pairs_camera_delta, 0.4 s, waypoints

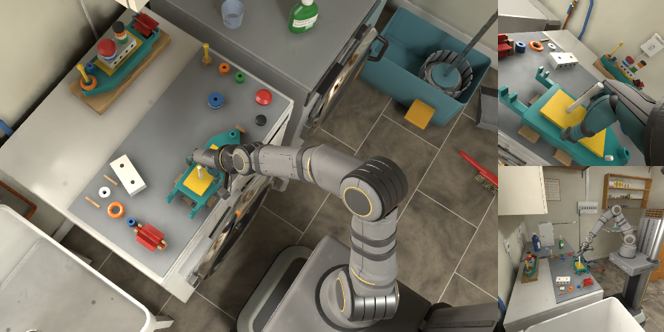R -114 14 1254, -13 42 90, -82 -56 14, 45, tips 13 0 104, 13 78 105, 5 36 62. Base. Camera 1264, 5 -31 -95

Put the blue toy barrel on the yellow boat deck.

position x=-45 y=+3 z=-76 rotation rx=-7.4 ry=-6.4 rz=-11.9 grip=-16 thumb thumb_x=+0 thumb_y=+12 thumb_z=+0 index index_x=+0 index_y=-11 index_z=+0 middle middle_x=+0 middle_y=+0 middle_z=+0
